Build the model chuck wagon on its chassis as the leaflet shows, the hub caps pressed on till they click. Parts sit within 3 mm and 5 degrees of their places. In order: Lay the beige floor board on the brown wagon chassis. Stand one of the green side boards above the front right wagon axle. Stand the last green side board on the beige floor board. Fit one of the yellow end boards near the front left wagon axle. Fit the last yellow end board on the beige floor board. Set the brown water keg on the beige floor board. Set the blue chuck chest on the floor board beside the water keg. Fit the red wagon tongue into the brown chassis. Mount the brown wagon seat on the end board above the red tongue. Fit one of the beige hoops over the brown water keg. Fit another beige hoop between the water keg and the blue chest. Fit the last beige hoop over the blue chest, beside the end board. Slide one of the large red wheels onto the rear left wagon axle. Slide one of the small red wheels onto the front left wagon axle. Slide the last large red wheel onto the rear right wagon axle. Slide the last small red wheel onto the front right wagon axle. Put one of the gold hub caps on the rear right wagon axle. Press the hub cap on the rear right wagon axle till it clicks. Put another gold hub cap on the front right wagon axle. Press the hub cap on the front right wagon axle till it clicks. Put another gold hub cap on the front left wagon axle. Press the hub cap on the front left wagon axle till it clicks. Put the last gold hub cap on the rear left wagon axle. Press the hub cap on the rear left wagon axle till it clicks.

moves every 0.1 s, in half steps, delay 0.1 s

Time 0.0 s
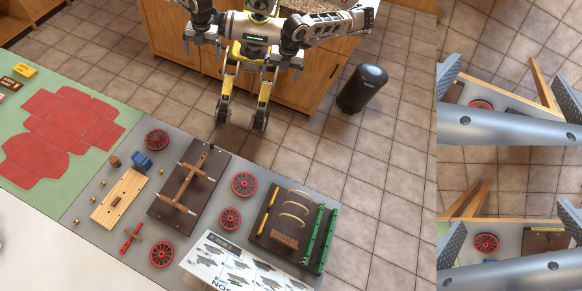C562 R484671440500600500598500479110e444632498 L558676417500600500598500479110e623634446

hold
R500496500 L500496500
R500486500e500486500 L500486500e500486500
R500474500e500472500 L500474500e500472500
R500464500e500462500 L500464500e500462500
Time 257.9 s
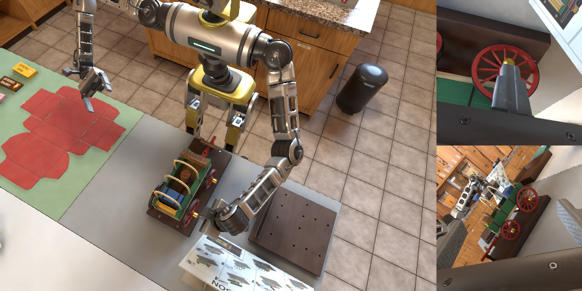C562 R388687394549501413429559461110e379629482 L488710293454586523455500411000e558673336

L509396496512500520540
R499500502 L505422496510500519540
L504452497509500516540
L503484499507500513532
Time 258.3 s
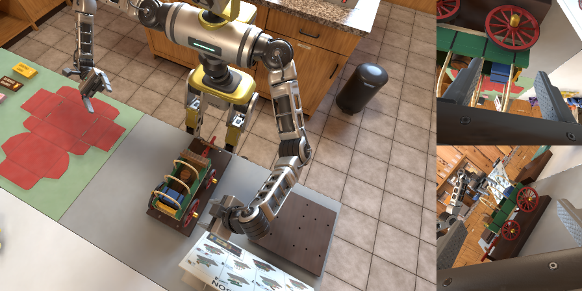C562 R388687394549501413429559461110e379629481 L491690292442576529455500411089e560669334

L501504498502500508500
L500508500503500504500
L500504500
hold
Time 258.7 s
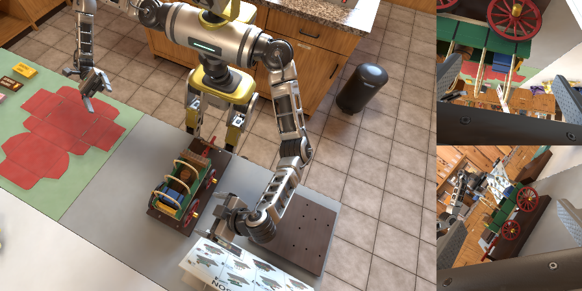C562 R388687394549501413429559461110e379629482 L491690292438572531455500411110e560670335

hold
hold
hold
hold
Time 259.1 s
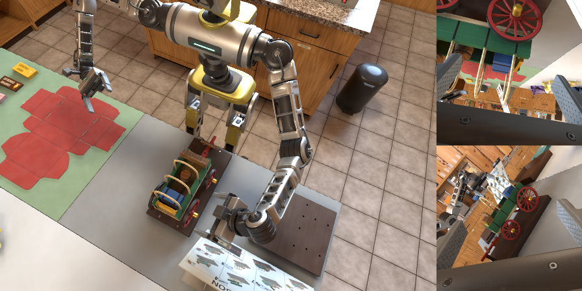C562 R388687394549501413429559461110e379629482 L491690292438572531455500411110e560670335

hold
hold
hold
hold
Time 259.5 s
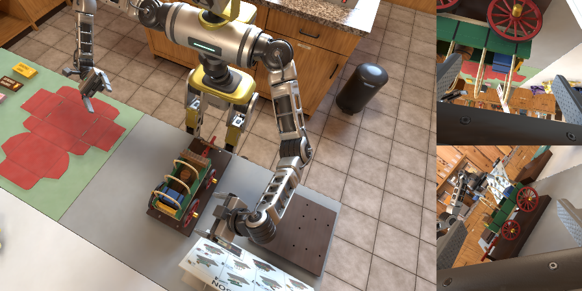C562 R388687394549501413429559461110e379629482 L491690292438572531455500411110e560670335

done
